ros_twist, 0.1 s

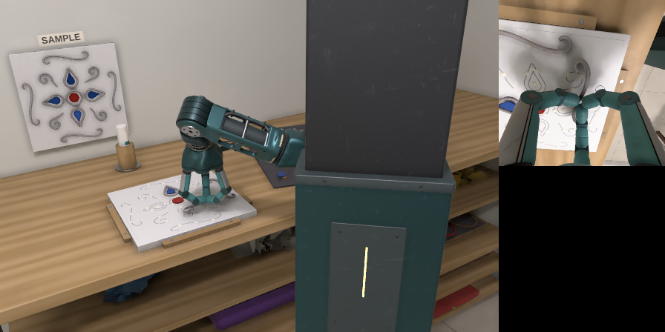R 60 350 37, 1 0 -100, -96 -30 -1, 4, tips 0 -13 137, 8 5 135, -7 4 134. Base. Camera -808 30 538, 89 22 -41, 22 -97 -4

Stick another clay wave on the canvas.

twist: {linear: {x: -0.148, y: 0.022, z: -0.030}, angular: {x: 0.02, y: 0.01, z: 0.12}}
gripper: {position: 0.000}
thumb: {thumb_x: 0.000, thumb_y: 0.000, thumb_z: 0.000}
index: {index_x: 0.000, index_y: 0.000, index_z: 0.000}
middle: {middle_x: 0.000, middle_y: 0.000, middle_z: 0.000}
cmd_vel: {linear: {x: 0.000, y: 0.000}, angular: {z: 0.00}}
